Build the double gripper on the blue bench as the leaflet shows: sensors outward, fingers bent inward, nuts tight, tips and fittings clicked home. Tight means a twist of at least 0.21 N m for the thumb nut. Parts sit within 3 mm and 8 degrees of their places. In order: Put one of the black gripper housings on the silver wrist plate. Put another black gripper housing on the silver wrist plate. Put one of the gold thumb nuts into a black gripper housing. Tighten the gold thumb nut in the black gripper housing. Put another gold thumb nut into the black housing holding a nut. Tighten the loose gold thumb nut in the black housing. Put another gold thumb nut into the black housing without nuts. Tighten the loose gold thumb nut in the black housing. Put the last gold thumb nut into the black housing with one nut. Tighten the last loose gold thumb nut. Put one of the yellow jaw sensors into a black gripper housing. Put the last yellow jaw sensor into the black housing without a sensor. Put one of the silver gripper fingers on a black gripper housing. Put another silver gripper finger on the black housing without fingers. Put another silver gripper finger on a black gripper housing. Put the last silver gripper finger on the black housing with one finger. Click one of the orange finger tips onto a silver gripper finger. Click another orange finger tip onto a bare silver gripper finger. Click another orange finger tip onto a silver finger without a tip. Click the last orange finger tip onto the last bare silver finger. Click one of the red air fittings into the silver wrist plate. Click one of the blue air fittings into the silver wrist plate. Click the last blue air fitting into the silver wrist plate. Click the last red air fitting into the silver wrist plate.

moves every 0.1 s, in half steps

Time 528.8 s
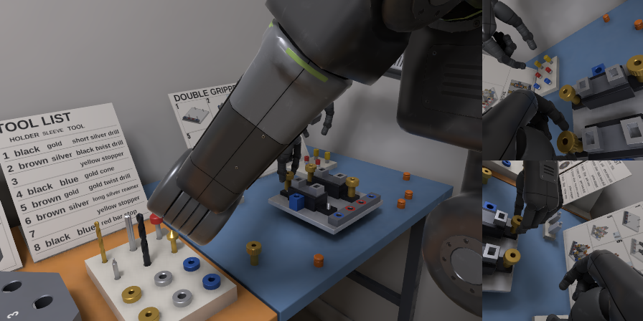C521 R548569479500600500403500477021t515522624i515573625m506544574r490540566l478539560e630533441 L524582441499600501449501414018t514476625i517431625m507455569r490458562l479460556e484550350

Lt505489498i498512498
Lt502481496i502519495
Lt497480495i503520494
hold
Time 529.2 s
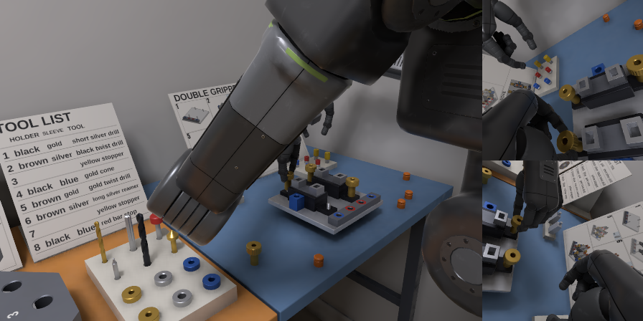C521 R548569479500600500403500477021t515522624i515573625m506544574r490540566l478539560e630533441 L524582441499600501449501414012t514473624i515436625m507455569r490458562l479460556e484550350

Lt498480495i504519494
Lt498479494i504520493
Lt499478495i504520493
Lt500477495i503520493
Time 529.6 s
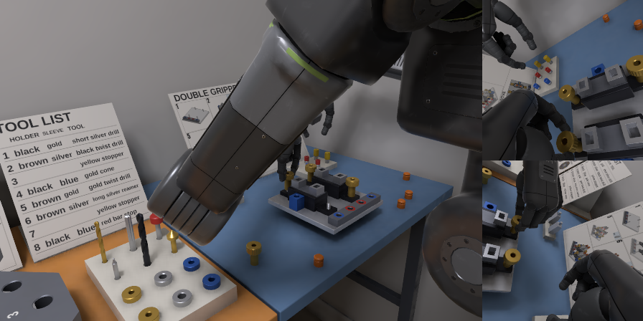C521 R548569479500600500403500477021t515522624i515573625m506544574r490540566l478539560e630533441 L525582441499600501449501414011t509472625i520437626m507455569r490458562l479460556e484550350

Lt501476495i502520493
Lt503476495i499520493
Lt505476496i497520493
Lt497496500i504503500
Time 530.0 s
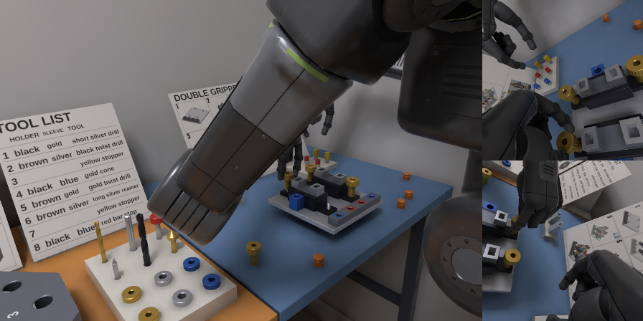C521 R548569479500600500403500477021t515522624i515573625m506544574r490540566l478539560e630533441 L525582441499600501449501414004t502467625i527441626m507455569r490458562l479460556e484550350

Lt496499500i506501500
Lt495502500i506498500
Lt497503500i502497500
Lt504507500i495493500
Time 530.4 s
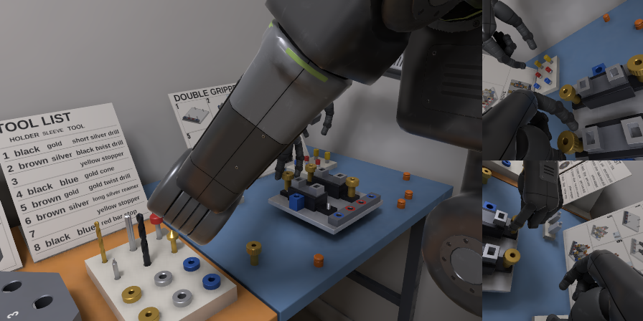C521 R548569479500600500403500477021t515522624i515573625m506544574r490540566l478539560e630533441 L524583441499600501449501414006t498469625i532440626m507455569r490458562l479460556e484550350

Lt513508500i488492500
Lt516507500i484493500
Lt513503499i489498499
Lt507493498i495508498
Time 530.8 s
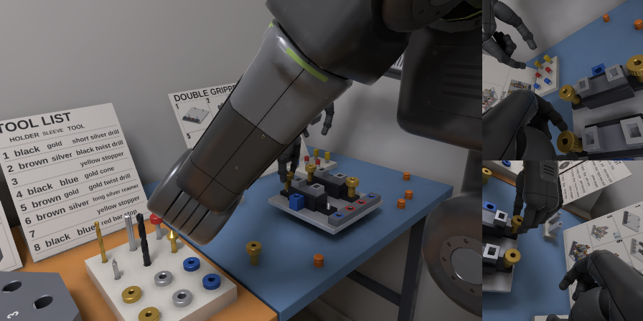C521 R548569479500600500403500477021t515522624i515573625m506544574r490540566l478539560e630533441 L524582441499600501449501414017t515476625i516432625m507455569r490458562l479460556e484550350

Lt503483496i501517496
Lt502479495i503520495
Lt497480495i503519495
Li503519494
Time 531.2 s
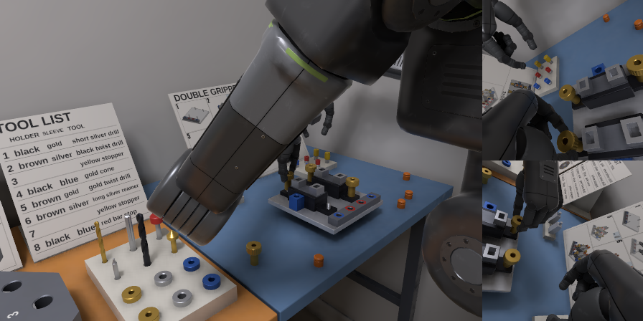C521 R548569479500600500403500477021t515522624i515573625m506544574r490540566l478539560e630533441 L524582441499600501449501414012t515473625i516436625m507455569r490458562l479460556e484550350

Lt497479494
Lt498478494i504520493
Lt499477495
Lt500476495i503521493
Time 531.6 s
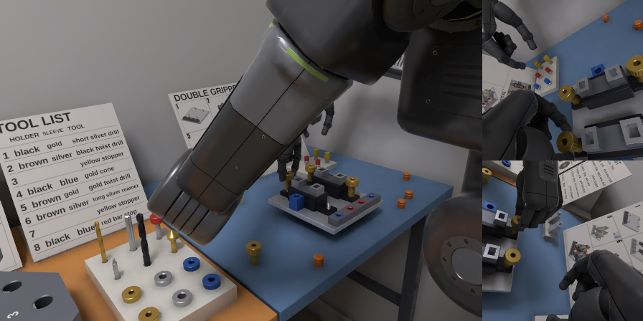C521 R548569479500600500403500477021t515522624i515573625m506544574r490540566l478539560e630533441 L525582441499600501449501414011t508472625i522438626m507455569r490458562l479460556e484550349

Lt502475495
Li499520493
Lt506476496i496520493
Lt497497500i504501500
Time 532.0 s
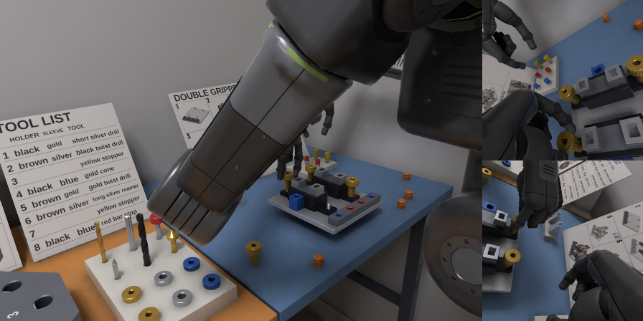C521 R548569479500600500403500477021t515522624i515573625m506544574r490540566l478539560e630533441 L525582441499600501449501414004t501467625i528442626m507455569r490458562l479460556e484550349

Lt495500500i505498500
Lt496501500i504497500
Lt502504500i499495500
Lt510508500i491492500
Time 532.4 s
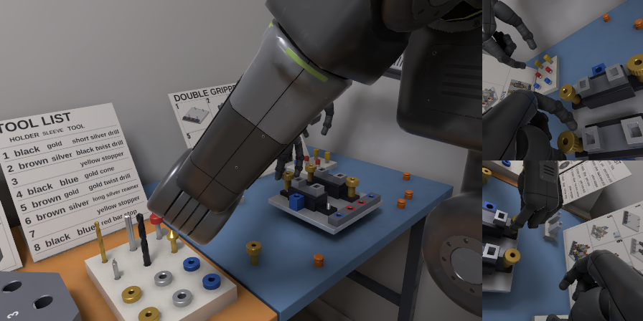C521 R548569479500600500403500477021t515522624i515573625m506544574r490540566l478539560e630533441 L524583441499600501449501414007t498469625i531439626m507455569r490458562l479460556e484550350

Lt516508500i486492500
Lt515506499i486495500
Lt509497498i492503499
Lt504487497i499514497
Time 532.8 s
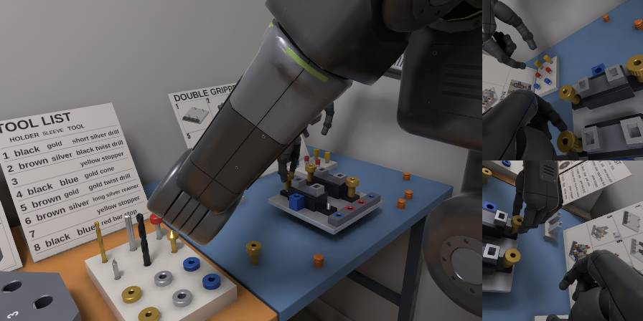C521 R548569479500600500403500477021t515522624i515573625m506544574r490540566l478539560e630533441 L524582441499600501449501414015t516475624i515433625m507455569r490458562l479460556e484550350

Lt501480496i502521495
Lt497480495i503520494
hold
Lt497480494i504519493
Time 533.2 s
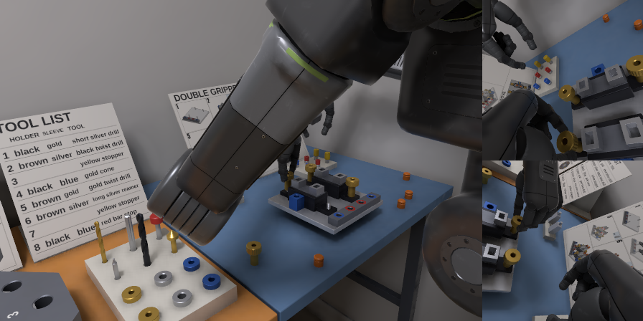C521 R548569479500600500403500477021t515522624i515573625m506544574r490540566l478539560e630533441 L525582441499600501449501414012t513473624i516436625m507455569r490458562l479460556e484550350

Lt498479494i504520493
Lt499478494i504520493
Lt500477495i503520493
Lt502476495i502520493
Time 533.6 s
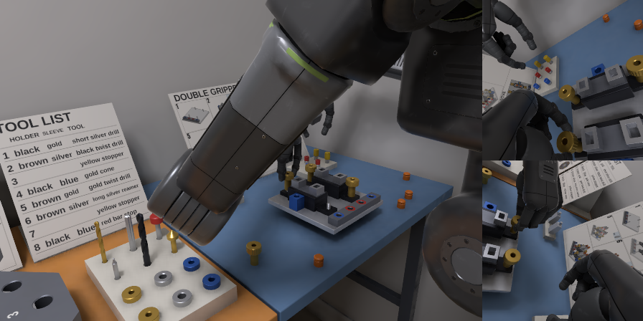C521 R548569479500600500403500477021t515522624i515573625m506544574r490540566l478539560e630533441 L525582441499600501449501414009t506471624i523439625m507455569r490458562l479460556e484550350

Lt503476496i499520493
Lt506476496i497520493
Lt497496500i503502500
L500500500t495499500i504499500
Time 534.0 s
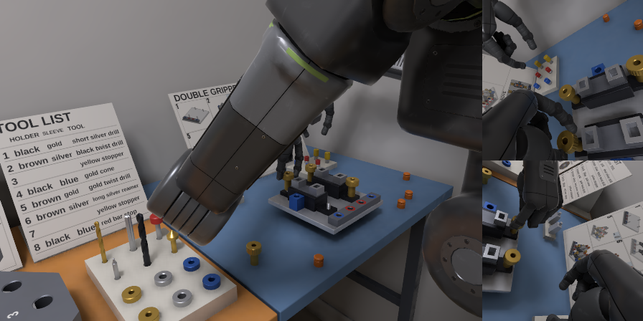C521 R548569479500600500403500477021t515522624i515573625m506544574r490540566l478539560e630533441 L524582441499600501449501414004t500468625i530442625m507455569r490458562l479460556e484550349

Lt496501500i504497500
Lt499503500i501496500
Lt506507500i494493500
Lt514509500i487492500
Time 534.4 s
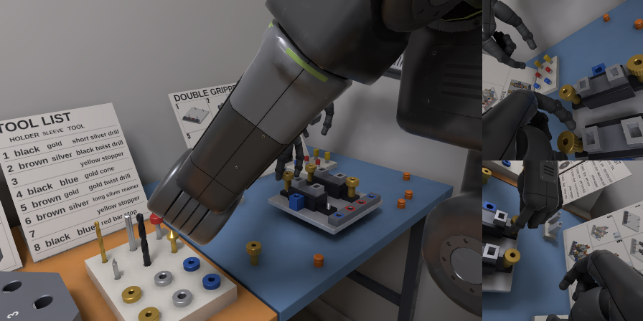C521 R548569479500600500403500477021t515522624i515573625m506544574r490540566l478539560e630533441 L524583441499600501449501414011t502472625i528435625m507455569r490458562l479460556e484550350

Lt516507499i484494500
Lt512501499i490500500
Lt506491498i497509498
Lt503482496i502518496
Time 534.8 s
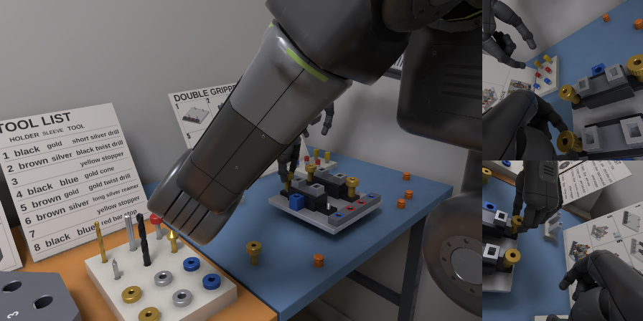C521 R548569479500600500403500477021t515522624i515573625m506544574r490540566l478539560e630533441 L524583441499600501449501414015t516475624i516434625m507455569r490458562l479460556e484550350

Lt502479495i503520495
Lt497480495i503519494
hold
Lt497479494i503520493
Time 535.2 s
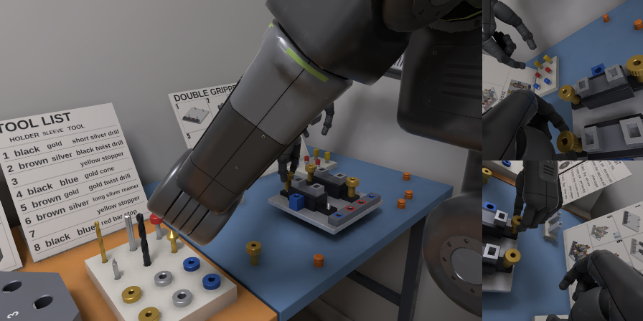C521 R548569479500600500403500477021t515522624i515573625m506544574r490540566l478539560e630533441 L525583441499600501449501414012t513473625i517436625m507455569r490458562l479460556e484550349

Lt498478494i503520493
Lt499477495i503520493
Lt501476495
Lt503476496i499520493
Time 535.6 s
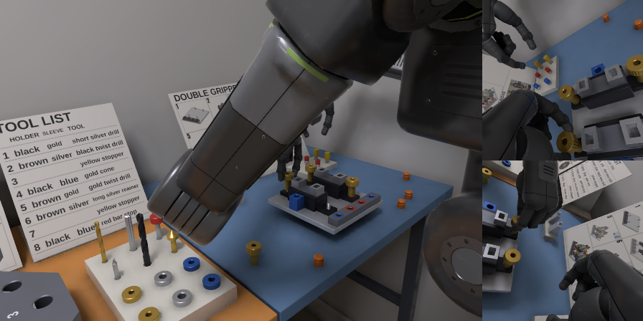C521 R548569479500600500403500477021t515522624i515573625m506544574r490540566l478539560e630533441 L525583441499600501449501414008t505470625i524439625m507455569r490458562l479460556e484550349

Lt505476496i497520493
hold
Lt496497500i505501500
Lt495500500i506499500
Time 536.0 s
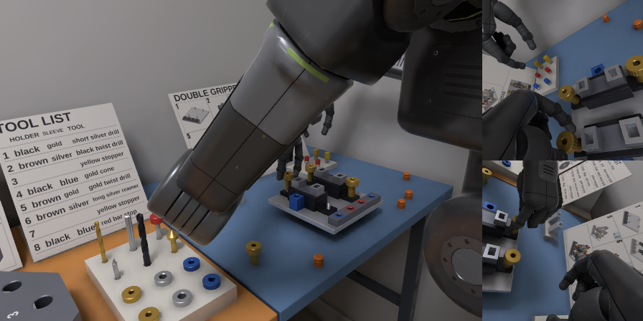C521 R548569479500600500403500477021t515522624i515573625m506544574r490540566l478539560e630533441 L525582441499600501449501414005t500468625i529441626m507455569r490458562l479460556e484550350

Lt497502500i505497500
Lt503505500i498494500
Lt511508500i490492500
Lt516508500i484493500
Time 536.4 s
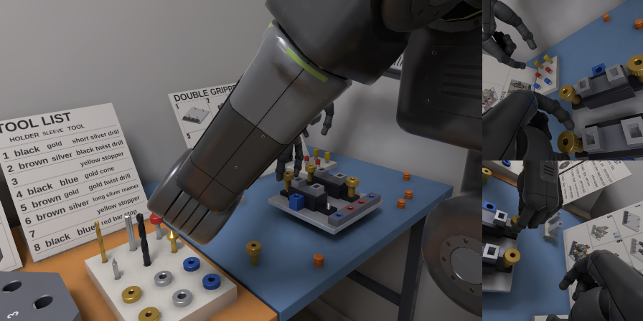C521 R548569479500600500403500477021t515522624i515573625m506544574r490540566l478539560e630533441 L524583441499600501449501414014t505474625i525434626m507455569r490458562l479460556e484550350

Lt514504499i487497500
Lt508495498i494505498
Lt503485496i500515496
Lt502479495i503520495
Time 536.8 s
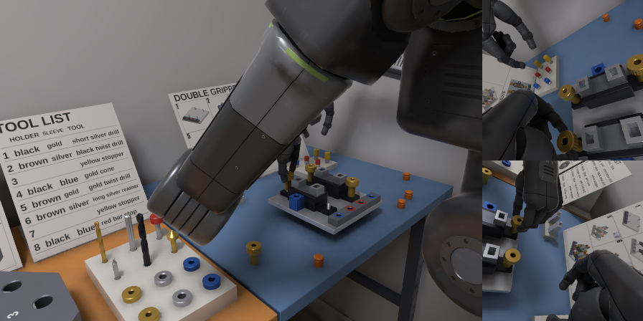C521 R548569479500600500403500477021t515522624i515573625m506544574r490540566l478539560e630533441 L524583441499600501449501414013t516473624i515436625m507455569r490458562l479460556e484550349

Lt497480495i503519495
Li503519494
Lt497480494i503519493
Lt499479494
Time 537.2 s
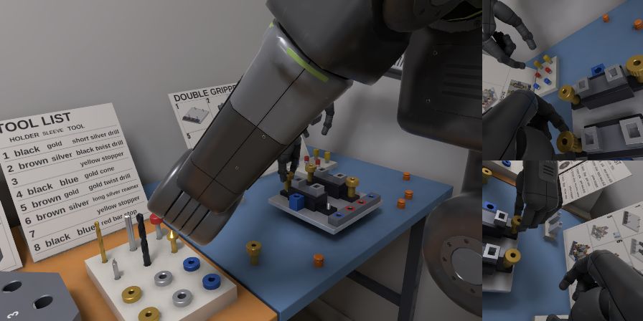C521 R548569479500600500403500477021t515522624i515573625m506544574r490540566l478539560e630533441 L525583441499600501449501414012t511473624i517437625m507455569r490458562l479460556e484550349

Lt499477495i503520493
Lt500476495i503520493
Lt501475495
Lt504476495i500520493
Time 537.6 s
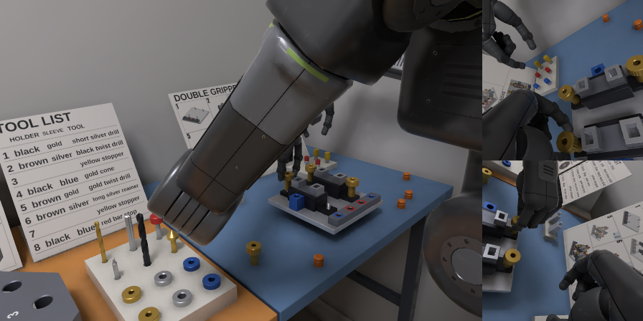C521 R548569479500600500403500477021t515522624i515573625m506544574r490540566l478539560e630533441 L525583441499600501449501414007t504470625i525439625m507455569r490458562l479460556e484550349

Lt506476496i497520494
Lt496496500i504502500
Lt495499500i505499500
Lt495502500i505498500
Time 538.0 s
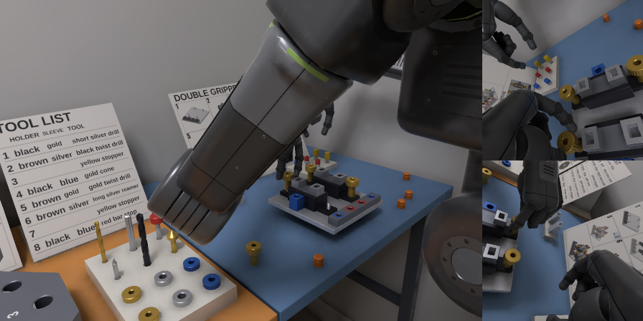C521 R548569479500600500403500477021t515522624i515573625m506544574r490540566l478539560e630533441 L524583441499600501449501414004t498468625i531441625m507455569r490458562l479460556e484550350

Lt501504500i501495500
Lt508507500i493492500
Lt515509500i486492500
Lt516507499i485495500
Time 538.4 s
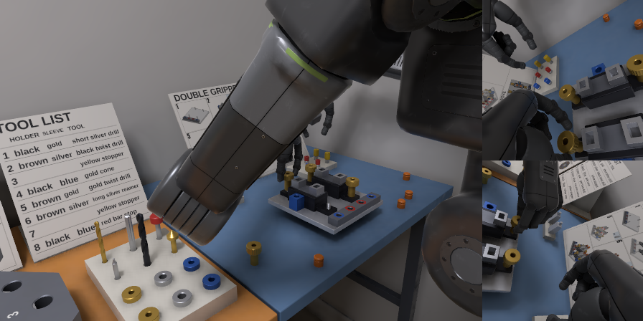C521 R548569479500600500403500477021t515522624i515573625m506544574r490540566l478539560e630533441 L524583441499600501449501414015t506474625i524433626m507455569r490458562l479460556e484550350

L500500497t511500499i491502499
Lt505489498i498512498
Lt502480496i502519496
Lt497480495i503520494
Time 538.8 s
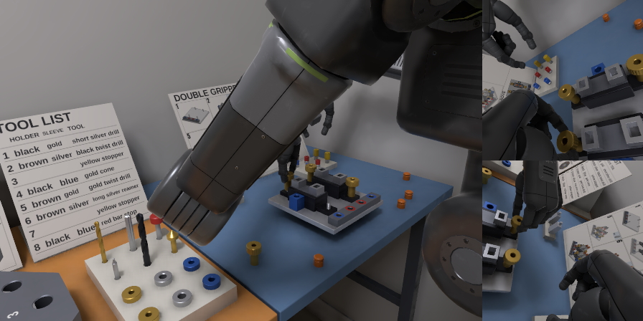C521 R548569479500600500403500477021t515522624i515573625m506544574r490540566l478539560e630533441 L524583441499600501449501414013t516473625i516436625m507455569r490458562l479460556e484550349

hold
Lt497480494
Lt498479494i504520493
Lt498478494
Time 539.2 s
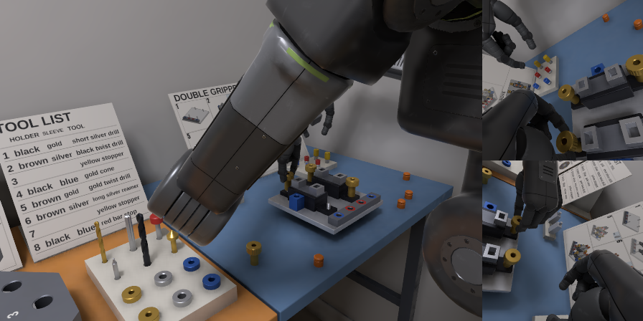C521 R548569479500600500403500477021t515522624i515573625m506544574r490540566l478539560e630533441 L525583441499600501449501414012t511473624i519437626m507455569r490458562l479460556e484550349

Lt499477495i503520493
Lt501476495i502521493
Lt502475495
Lt505476496i498520493
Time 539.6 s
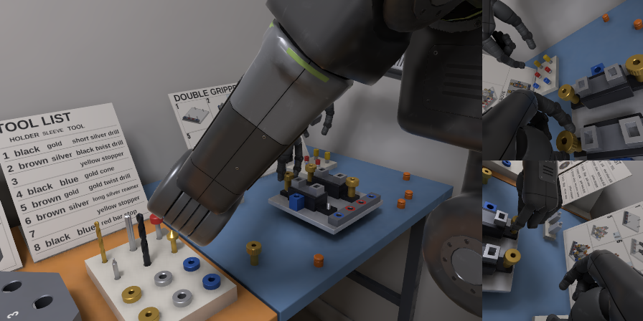C521 R548569479500600500403500477021t515522624i515573625m506544574r490540566l478539560e630533441 L525583441499600501449501414005t503468624i528441625m507455569r490458562l479460556e484550349

Lt497496500i502502500
Lt496499500i503499500
Lt495501500i504498500
Lt498502500i501497500
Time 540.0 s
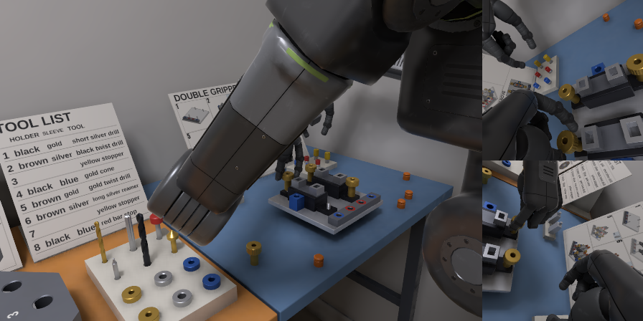C521 R548569479500600500403500477021t515522624i515573625m506544574r490540566l478539560e630533441 L524583441499600501449501414006t497468625i532440625m507455569r490458562l479460556e484550349

Lt505506500i496493500
Lt513508500i488491500
Lt516507500i484493500
Lt512503499i488498500
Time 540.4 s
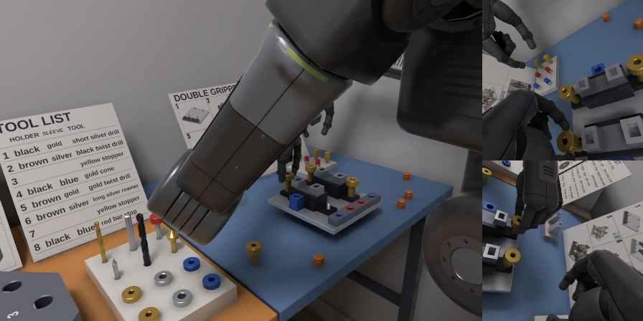C521 R548569479500600500403500477021t515522624i515573625m506544574r490540566l478539560e630533441 L524583441499600501449501414018t512476625i518431626m507455569r490458562l479460556e484550349

Lt507493498i495508498
Lt503483496i501517496
Lt502479495i503521495
Lt497481495i503519494
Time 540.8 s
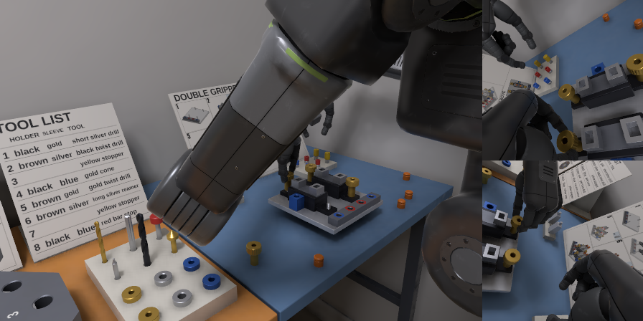C521 R548569479500600500403500477021t515522624i515573625m506544574r490540566l478539560e630533441 L524583441499600501449501414012t515473624i515436625m507455569r490458562l479460556e484550349

Lt497480495i504519494
Li504520493
Lt498478494i504520493
Lt500477495i503520493
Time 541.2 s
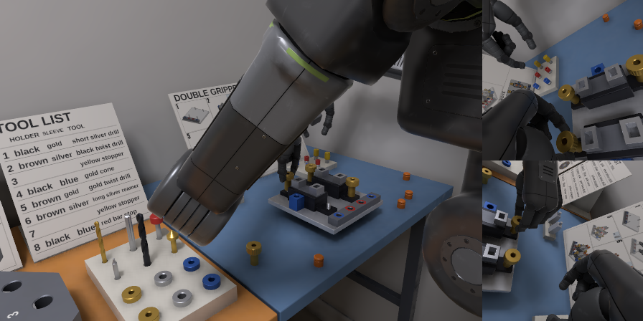C521 R548569479500600500403500477021t515522624i515573625m506544574r490540566l478539560e630533441 L525583441499600501449501414011t509472624i519437626m507455569r490458562l479460556e484550349

Lt501476495i503520493
Li501520493
Lt505476495i499520493
Lt506477496i496520493
